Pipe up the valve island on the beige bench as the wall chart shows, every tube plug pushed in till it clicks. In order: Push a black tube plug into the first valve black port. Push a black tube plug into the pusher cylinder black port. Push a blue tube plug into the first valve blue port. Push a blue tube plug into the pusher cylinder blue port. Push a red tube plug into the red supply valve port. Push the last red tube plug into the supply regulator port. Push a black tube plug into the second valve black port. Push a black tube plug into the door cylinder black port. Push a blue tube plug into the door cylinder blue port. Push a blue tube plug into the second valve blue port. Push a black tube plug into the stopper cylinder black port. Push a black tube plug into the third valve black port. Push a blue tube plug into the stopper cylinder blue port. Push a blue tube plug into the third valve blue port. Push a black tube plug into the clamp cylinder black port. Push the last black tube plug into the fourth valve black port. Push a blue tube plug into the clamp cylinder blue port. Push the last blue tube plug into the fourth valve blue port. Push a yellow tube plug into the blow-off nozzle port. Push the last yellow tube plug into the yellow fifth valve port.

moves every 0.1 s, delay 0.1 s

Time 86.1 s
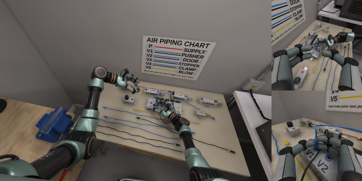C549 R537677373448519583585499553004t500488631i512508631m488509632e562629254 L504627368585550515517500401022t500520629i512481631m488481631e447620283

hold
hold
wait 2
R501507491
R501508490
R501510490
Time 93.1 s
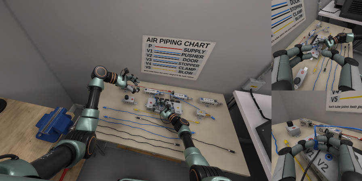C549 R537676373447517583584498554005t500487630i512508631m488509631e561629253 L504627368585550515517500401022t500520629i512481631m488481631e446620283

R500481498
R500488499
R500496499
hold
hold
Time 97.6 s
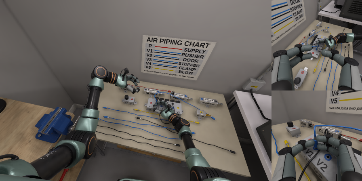C549 R537674373447515583584497554004t500486632i512506632m488508631e562630253 L504627368585550515517500401022t500520629i512481631m488481631e446620283

R500487497
hold
hold
hold
hold
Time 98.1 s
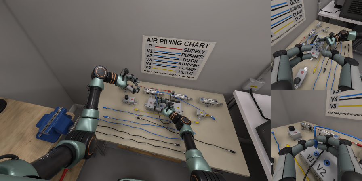C549 R538671373447515583584497554004t500486632i512506632m488508631e562630251 L504627368585550515517500401022t500520629i512481631m488481631e446620283

R501503498
R502508498
R502511499
R502510499
R504505499
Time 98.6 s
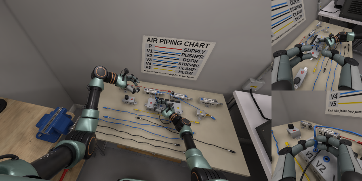C549 R539676373447515583584497554004t500486632i512506632m488508631e562629254 L504627368585550515517500401022t500520629i512481631m488481631e447620283

R507501498
R510499497
R510499497
hold
hold
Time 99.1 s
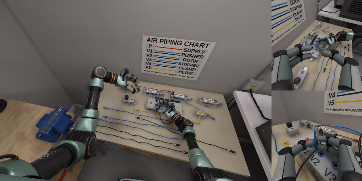C549 R542676373447515583584497554004t500486632i512506632m488508631e565629254 L504627368585550515517500401022t500520629i512481631m488481631e446620283

R497495499
R495491500
R489487500
R485485501
R489490500
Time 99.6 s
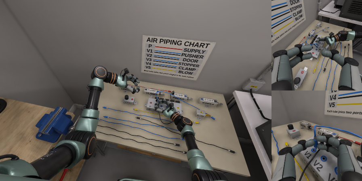C549 R538672373447515583584497554004t500486632i512506632m488508631e562630252 L504627368585550515517500401022t500520629i512481631m488481631e446620283

hold
hold
hold
R500505500
R500512500
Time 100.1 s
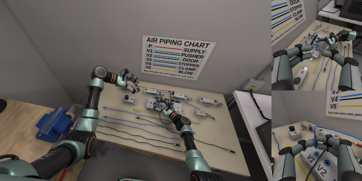C549 R537672373447515583584497554004t500486632i512506632m488508631e561630252 L504627368585550515517500401022t500520629i512481631m488481631e446620283

R500512500
R500507500
R500505499
R500504498
R501503498
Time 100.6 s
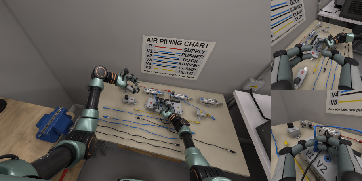C549 R537677374447515583584497554004t500486632i512506632m488508631e562629255 L504627368585550515517500401022t500520629i512481631m488481631e447620283

R502503497
R502504496
R503505496
hold
hold
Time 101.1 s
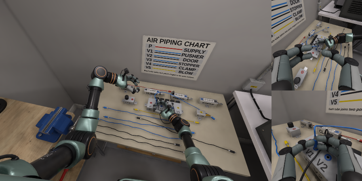C549 R538677373447514583584497554004t500486632i512506632m488508631e563629256 L504627368585550515517500401022t500520629i512481631m488481631e447620283

hold
R503506496
R504508495
R504509495
R503510496
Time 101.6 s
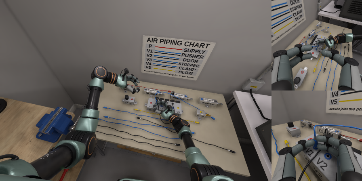C549 R538678373447513584584497554004t500486632i512506632m488508631e563628257 L504627368585550515517500401022t500520629i512481631m488481631e447620284

R502511498
R502511498
R502510498
hold
hold
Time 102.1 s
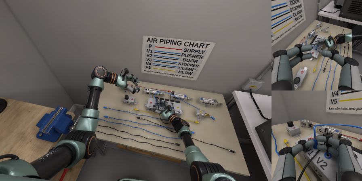C549 R538679374447514583584497554004t500486632i512506632m488507630e563628260 L504627369585550515517500401022t500520629i512481631m488481631e447620285

hold
R503504497
R503500496
R503502496
R503504496
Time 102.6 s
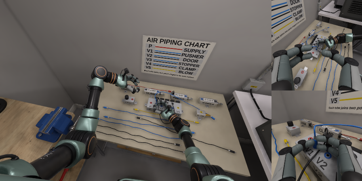C549 R538679373447515583584497554003t500486633i512506632m488507630e563628256 L504627368585550515517500401022t500520629i512481631m488481631e447620283

R503507496
R503509496
R502510497
R502511498
R502511498
